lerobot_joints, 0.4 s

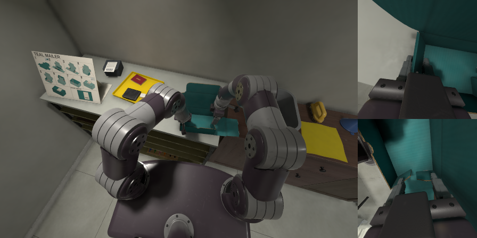R joints -6 34 44 69 3 31 -87, 490 -133 935, 3 3 -100, 100 2 3, 70. L joints -24 27 67 66 64 -15 -42, 486 57 890, 48 4 -88, 2 -100 -3, 31. Torso joints 810. Base. Head 9 59. Camera 4 12 1671, 51 8 -86, 15 -99 0
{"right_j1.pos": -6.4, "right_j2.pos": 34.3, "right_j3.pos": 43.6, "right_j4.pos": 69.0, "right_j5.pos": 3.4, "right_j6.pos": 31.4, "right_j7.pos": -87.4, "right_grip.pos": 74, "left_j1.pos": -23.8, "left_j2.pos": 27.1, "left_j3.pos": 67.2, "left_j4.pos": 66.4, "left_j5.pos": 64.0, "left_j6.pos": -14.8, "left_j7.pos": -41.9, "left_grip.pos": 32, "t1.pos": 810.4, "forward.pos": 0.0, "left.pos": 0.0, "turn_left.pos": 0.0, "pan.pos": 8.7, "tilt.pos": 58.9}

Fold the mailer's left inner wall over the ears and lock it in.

{"right_j1.pos": -6.2, "right_j2.pos": 36.1, "right_j3.pos": 43.4, "right_j4.pos": 67.9, "right_j5.pos": 3.8, "right_j6.pos": 32.1, "right_j7.pos": -87.8, "right_grip.pos": 75, "left_j1.pos": -28.1, "left_j2.pos": 30.7, "left_j3.pos": 65.7, "left_j4.pos": 67.0, "left_j5.pos": 67.7, "left_j6.pos": -27.2, "left_j7.pos": -45.6, "left_grip.pos": 13, "t1.pos": 809.2, "forward.pos": -0.2, "left.pos": 0.0, "turn_left.pos": 0.0, "pan.pos": 8.7, "tilt.pos": 58.9}
